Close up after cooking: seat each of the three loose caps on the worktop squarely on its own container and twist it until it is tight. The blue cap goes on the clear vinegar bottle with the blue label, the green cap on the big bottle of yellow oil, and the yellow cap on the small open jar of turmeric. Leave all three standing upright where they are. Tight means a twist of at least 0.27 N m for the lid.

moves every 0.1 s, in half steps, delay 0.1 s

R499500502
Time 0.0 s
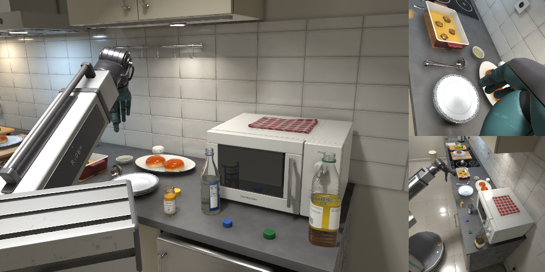C515 R427557506499600499473500596093t515490622i521603619m504605623r487605619l472601598e434519460

hold
Ri501500500r500493502l500498501
Ri502500500m501500500r500464501l501481507
Rm502500500r501442485l504457503
Rm502500500r503438464l509439482
Ri501500500r504461461l509451468
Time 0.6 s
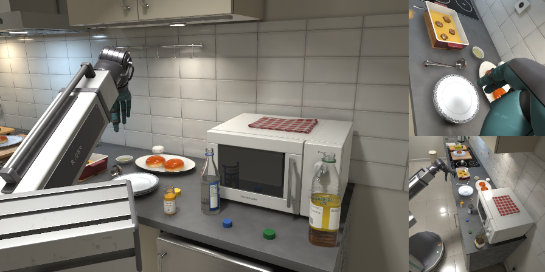C515 R427557506499600500473500596093t515490622i523603619m505605623r487571621l473582605e434519460

Rr503483471
Rr501496487l503492484
Rr500499494l502498494
R506508507500502500500t500504501i500499501m500498501r500499497l502499496
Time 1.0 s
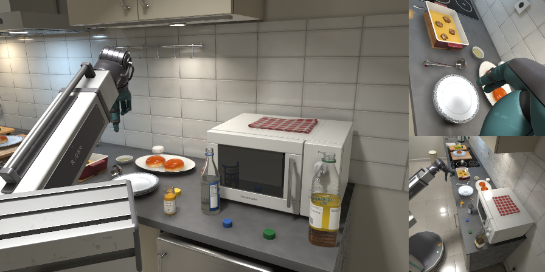C515 R427557506499600500473500596093t515490622i524603619m506605623r491532580l481533574e434519460

R512518516500504500500t500509502i500497501m500496501r500499496l502499497
R525532528500506500500t500503500m500497500r500500499l501500499
R535548539500508500500t500505501m500497500r500500499l501500499
R546560549500512500500t500515501i500493502m500492501r500499497l501500498
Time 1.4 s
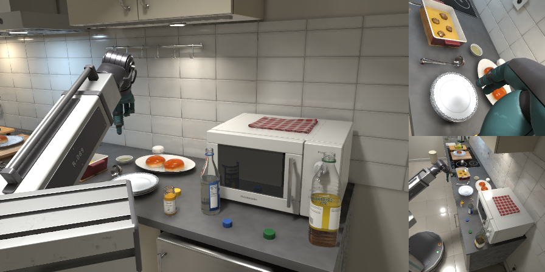C515 R429561509499600500476500597090t515496623i524601620m506602624r491531577l482532570e435522462

R556570557501516498500t500499499i500501500m500500499r500500501l501501501
R561576561501516498500t500498498i500498500m500498499
R560580563501516498500t500496498i500497501m500499499
R560580563501516498500t500501499i500495501m500496500
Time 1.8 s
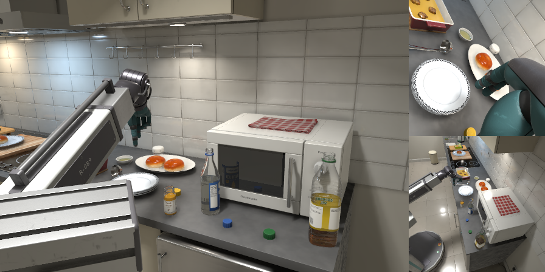C515 R441575521499600499486501599085t515499623i524599621m506599623r491531578l482532570e443534471

R560578563501516498500t500504500i500493502m500495500
R560578563501516498500t500505500i500492501m500495500
R560578563501518498500t500505500i500493501m500495500
R561578561503518499500t500507500i500493501m500493500
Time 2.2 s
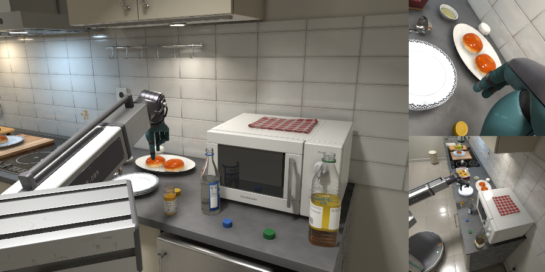C515 R453593534499600499497501600075t515502622i524591622m506594623r491531579l482532571e451547484

R559578561503516499500t500505500i500495500m500495500
R547576551501512498500t500505500i500496500m500495500
R533572539501510498500t500502500m500495500
R521560522t500502500i500499500m500495500
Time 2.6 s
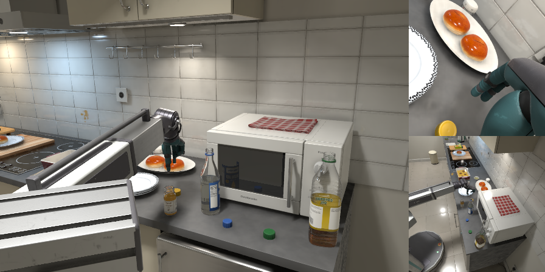C515 R465609546499600499509501600062t515508622i524583623m506587623r491531579l482532571e459561495

R509542510t500502500
R501524503t500503500i500498500r500500499
Rt500509499i500495500m500495499r500499497l501500498
Rt500501500i501500500m501500500r500500499l501500500
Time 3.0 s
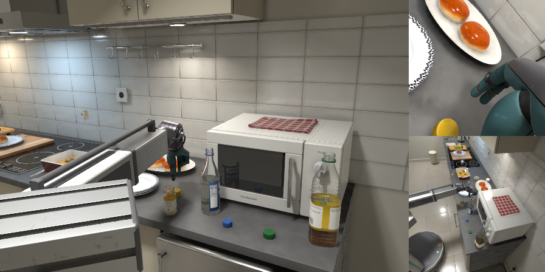C515 R468619549500600500511500599056t515511622i524582623m506582623r491531579l482532571e461569498

Ri500501500
Rt500497500m500502500l500500501
R500508500
R499522497i500501500
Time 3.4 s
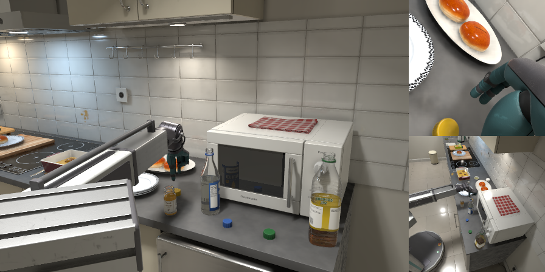C515 R468619549500600500511500599054t515513622i524581623m506582623r491531578l482532570e461570498

R497536497
R498546495
R500552496
R500552496
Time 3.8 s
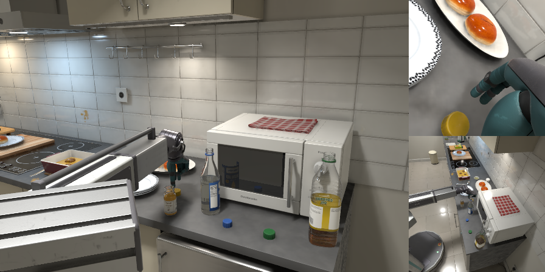C515 R468628548500600500511500599054t516513622i524582623m506582623r491531578l481532570e460575497

R498540499
R498530499t499499500
R499518502t499502500i500496500m500497500
Rt500504500i500495500m500495500
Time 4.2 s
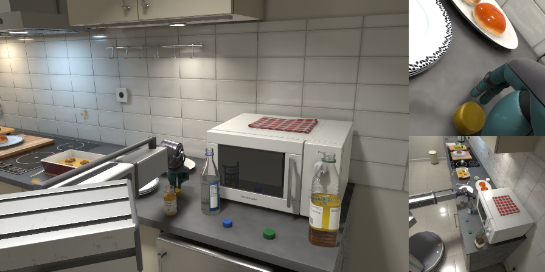C515 R468636547500600500512500599054t515513622i524582623m506582623r491531578l481532570e460583496

hold
Rt500503500i500495500m500495500
Rt500502500i500495500m500496500
Ri500495500m500496500
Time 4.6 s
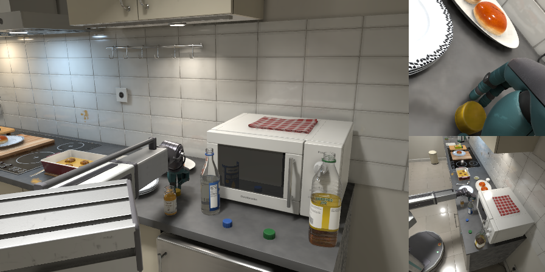C515 R468636548500600500512500599044t515517622i524576623m506576623r491531578l481532570e460584496

Rt500502500i500495500m500496500
Rt500503500i500495500m500496500
Rt500504500i500495500m500496500
Rt500504500i500494500m500496500
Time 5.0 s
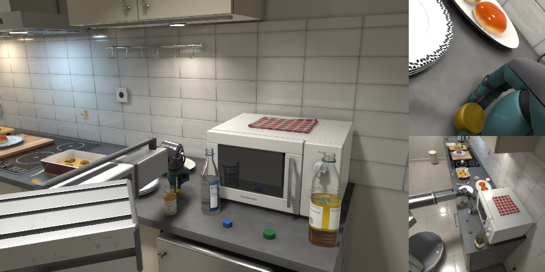C515 R468636548500600500511500599036t515519622i524570623m506571623r491531578l481532570e460584496

Rt500499500i500499500m500496500
Rt500502500i500498500m501500500
Rt501513497i499493498m500496498r500499498l501500498
Rt502524493i498488497m500492496r500499496l502499496
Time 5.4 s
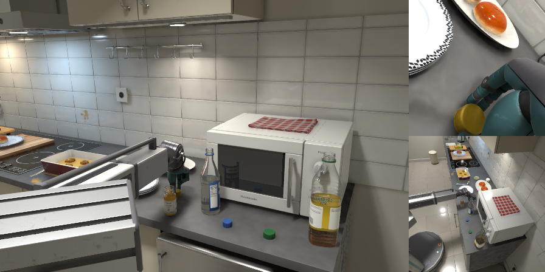C515 R468636548500600500511500599035t515519622i524568623m506569623r491531578l481532570e460584496

Rt503529490i498485496m499487495
Rt503527491r500499496l502500496
Ri498485496r500499496l502500496
Rr500499496
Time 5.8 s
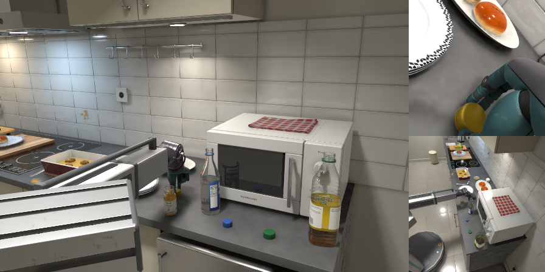C515 R468636548500600500511500599031t515522621i524567623m506568622r492530574l483531565e460584496

Rr500499496l501499496
Rr500499496l500499496
hold
R500490500t502527491r500499496l500500497
R500474500r500499496
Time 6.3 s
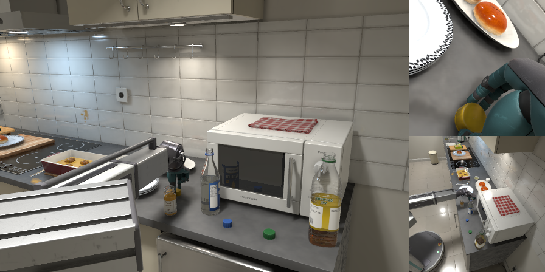C515 R468636548500600500511500599031t515522621i524567623m506568622r492529569l483530560e460584496

R500450500
R499426497500498500500r500500497l501501499
R498408484500490500500
R497398466500480500500
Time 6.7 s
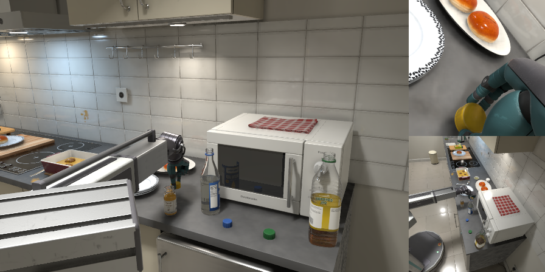C515 R468626547500600500511500599031t515522621i524567623m506568622r492528566l483530557e461575496

R494404443498466499500
R493418421498454499500t503527491r500501498
R494434404499444502500
R494450395499436502500
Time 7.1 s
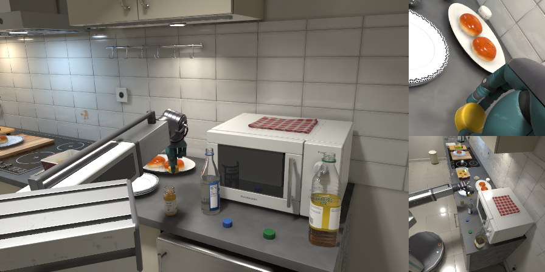C515 R467606535501600500488500599031t515522621i524567623m506568622r492528565l484531557e465558485

R493466401497438501500
R493480412497444501500
R496500439497460501500
R498520469497480501500
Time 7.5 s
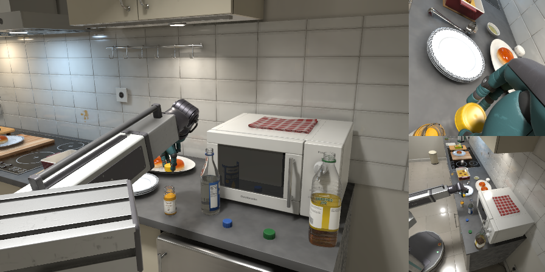C515 R466597514500600501446500584031t515522621i524567623m506568622r492529565l484531556e472551471

R498522490
hold
hold
hold
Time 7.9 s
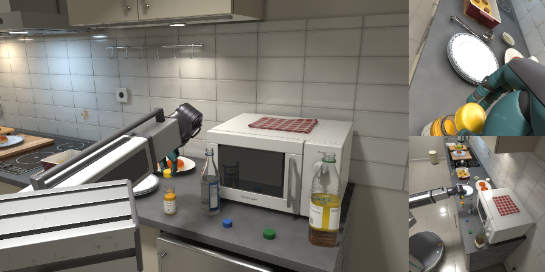C515 R466600510500600500439500579031t515522621i524567623m506568622r492529565l484531556e474554469

hold
R499502502
R498502504
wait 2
R499502502
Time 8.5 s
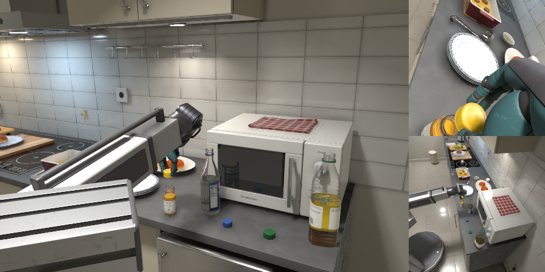C515 R466600510500600500439500579031t515522621i524567623m506568622r492529565l484531556e474554469

R498514504
R497530503
R497542503
R497546503
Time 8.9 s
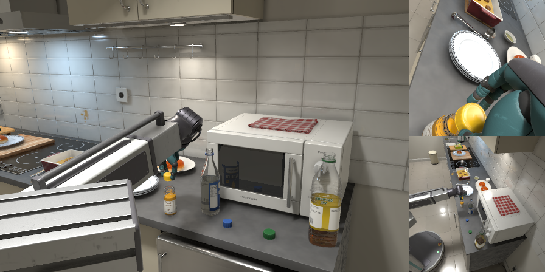C515 R466605510500600500439500579031t515522621i524567623m506568622r492529565l484531556e473556469

R497540503
R497530503
R498522504
R499518502
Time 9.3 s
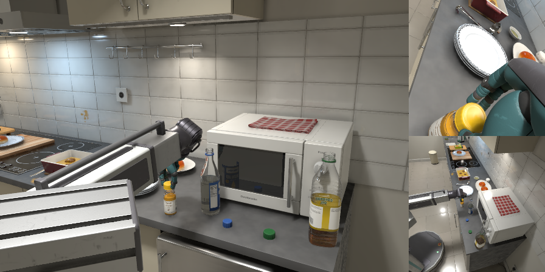C515 R465612510500600500439500579031t515522621i524567623m506568622r492529565l484531556e473563469

R499510502
R499504502
R499502502
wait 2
R499508502t504527491i497484496m500488496r499500498
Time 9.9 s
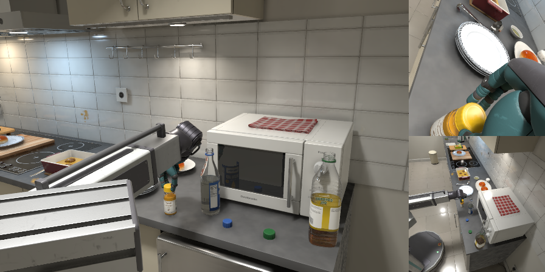C515 R465614510500600500439500579031t515522621i524567623m506568622r492529565l484531556e473565469

R499512502
R499516502
R499518502
R501518503500510500500t503527491i499485496l500500501
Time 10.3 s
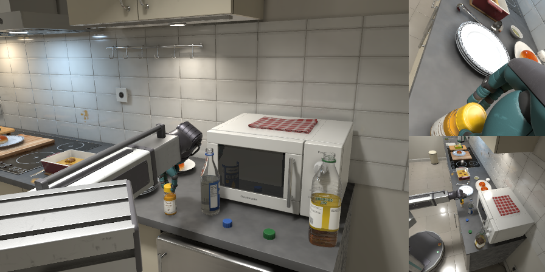C515 R465615510500600500439500579031t515522621i523567623m506568622r492529564l483531556e473566469

R501518503500526500500
R499518502498548499500
R501518503498566499500
R501518503500578500500
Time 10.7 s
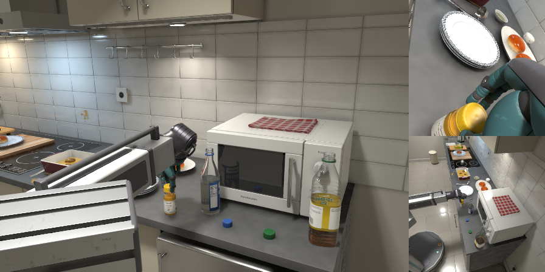C515 R465615511500600500461500592030t513522621i525566623m506568622r492529564l483531556e469566466

R501518503500582500500
R501518503500582500500
R501516503501582498500
R502516501501584498500
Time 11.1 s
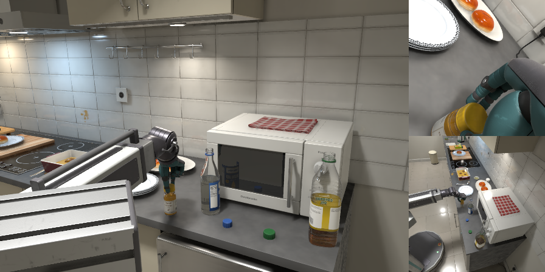C515 R466615511499600500520500598030t513522621i525566623m506568622r492529564l483531556e456567461

R500518500500584500500
R500516500498584499500
R501516503498584499500
R499516502500584500500
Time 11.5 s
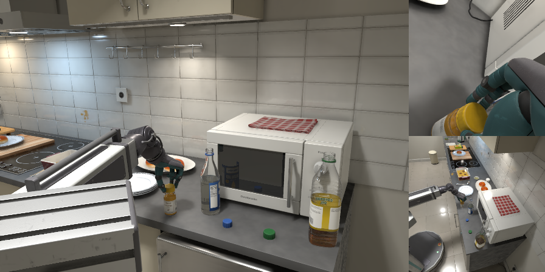C515 R466615511500600500573500569030t513522621i525566623m506569622r492529564l483531556e443567464

R500516500500584500500
R500516500497584501500
R499516502497584501500
R499516502498584499500
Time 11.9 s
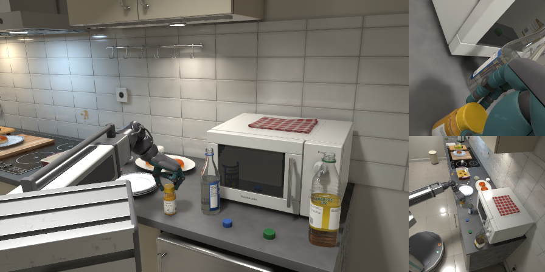C515 R466615511500600501599500514030t513522621i525566623m506569622r492529564l483531556e436567477

R500518500499584502500
R499518502499582502500
R497516501497576501500
R497516501497556501500
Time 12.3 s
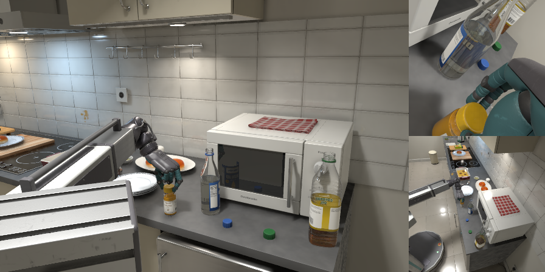C515 R467615510501600501589500455030t513522621i525566623m506569622r492529564l483531556e436566493

R498516504497536501500
R498516504499518502500
hold
R499510502499502502500
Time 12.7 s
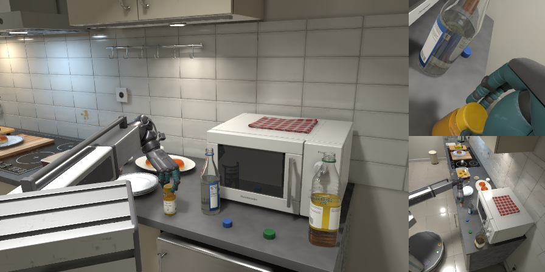C515 R467615510501600500577500436030t513522621i525566623m506569622r492529564l483531556e438566501

R498504504t503520495i498489498m500490497r500500499
R498504504t501507499i499496499m500497499l501500500
Rt500499500i500500499m500500499r500500499l500500499
Ri500501500m500501500r499500500l499500500
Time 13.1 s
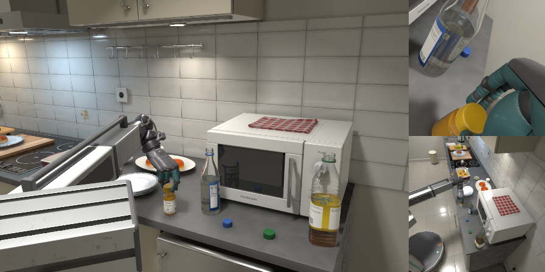C515 R467615510500600500576500435032t513521621i525567623m506569622r492529564l483531556e438566501

Rm500501500r499500500l500500501
Rt500499500i500501500m500501500r500500501l500500501
Rt500497500i500502500m500503500r501500500
Rt501495500i500508500m500506500r500500503l500500502
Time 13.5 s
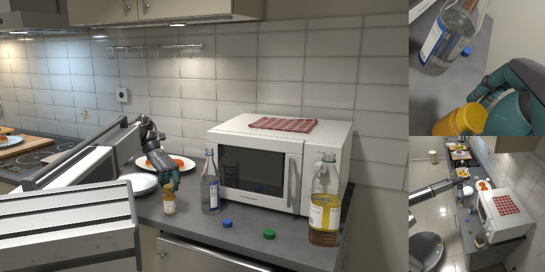C515 R466615510500600500576500435035t513520621i525569623m506571622r492529565l482531556e439566501

Rt502497500i499509500m500506501r500501507l501499506
Rt502500501i499506500m500503501r500501505l500500510
R500498500l500500505
R500486500r500501503l500502507
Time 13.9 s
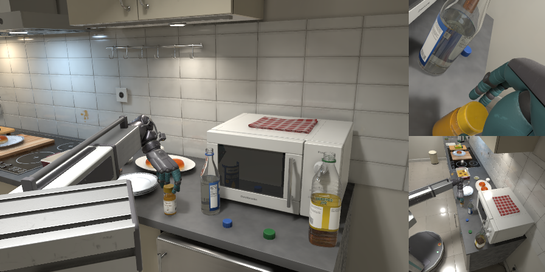C515 R466616510500600500576500435045t515517622i524577623m506577623r492530571l482530563e439566501

R499472502r499501503l500502506
R499470502
R499476502500498500500t500502500i500498500m500498500r499501504l500501504
R497488501500486500500t500505500i500495500m500495500
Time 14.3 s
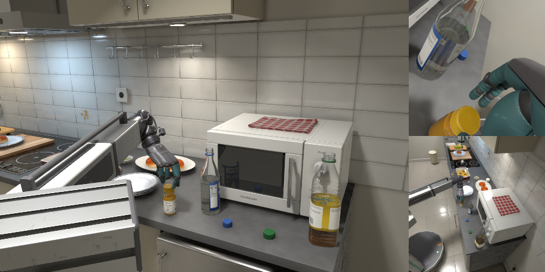C515 R466610510500600500576500436044t515518622i524577623m506577623r491531575l481532569e439562501

R493496501500468500500m500495500
R495500502500442500500t500505500i500495500m500495500
R497500501498418499500t500504500i500495500m500496500
R498500499501402498500t500504500
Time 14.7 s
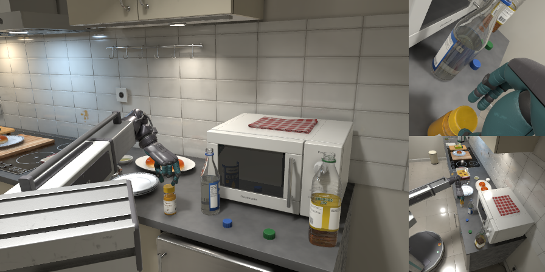C515 R466609510499600500593501463033t515523622i524572623m506571623r491531578l481532570e436561495

R498500499501396498500t501507498i499497499m500496499r500500499l501500500
R500500500500396500500t500501500i500499500m500499500r501500500
R500500500500396500500t500501500
R500500500503396499500t499499501
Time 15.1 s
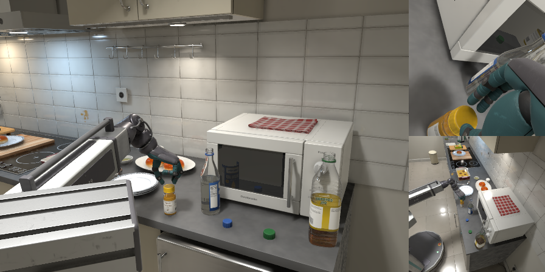C515 R466609510499600499593501538025t515527622i524568623m506568623r492532578l481532570e436561475

R500500500502396501500m500501500
R503500499502400501500r499500500
R504498502502408501500
R503498503502430501500
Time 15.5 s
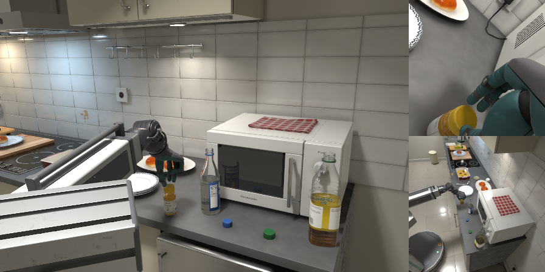C515 R466609510500600499542501591027t515527622i524568623m506569623r491532578l482532570e447562461

R501500503502454501500
R499502502502476501500
hold
R499500502
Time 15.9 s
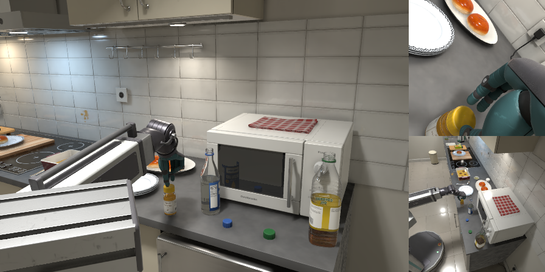C515 R466609510500600500513500599027t515527622i524568623m506569623r491532578l482532570e456562459

hold
R499502502
R497512501
R498522499
R498522499
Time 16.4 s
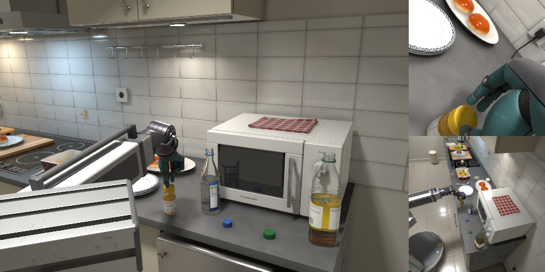C515 R466611510500600500513500599027t515527622i524568623m506569623r491532578l482532570e456562459

R499518502
R499520502
R499524502497502501500t501500500i499500500
R499524502497512501500t501500500
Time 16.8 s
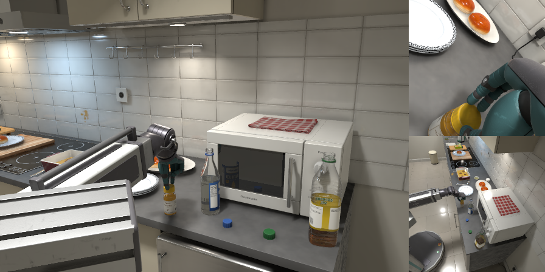C515 R466612510500600502513498599027t514526622i524568623m506568622r491532578l482532570e456564459

R499522502496524500500
R499522502496544500500t501501500m500502501
R499522502497562501500t501506499i500497500m500500501r500499498l501500499
R499522502497572501500t502508498i500496499m500499500r500499496l501499497
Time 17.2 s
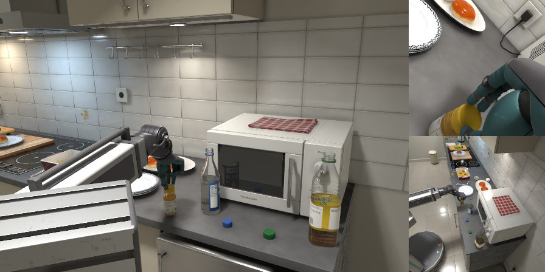C515 R466612510500600501537499593027t514526622i524568623m506568622r491532578l482532570e451564459

R499522502497578501500l502499496
R499522502497580501500r500499496l502499496
R499522502499578502500t502507499r500499496l502500497
R499522502498576504500r500499496l501500498
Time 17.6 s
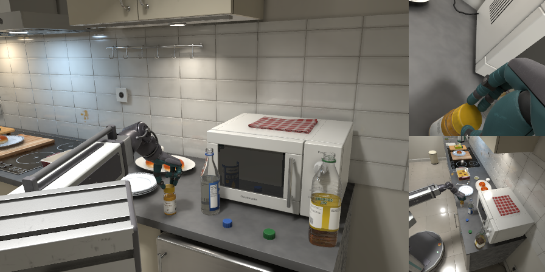C515 R466612510501600501581499559026t514527621i524568623m506569621r491530574l483531566e440565465

R499522502497572503500
R499522502497556501500
R499522502497536501500
R500522500497518503500l500501501
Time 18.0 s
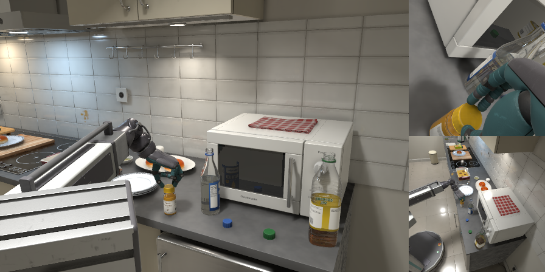C515 R466612510501600501598498517026t514527621i524568623m506569621r491530572l483531564e434565476

hold
hold
R500516500
R500510500r500500499l501500501
R500504500t501504499i499498500m500499501r500500501l501500502
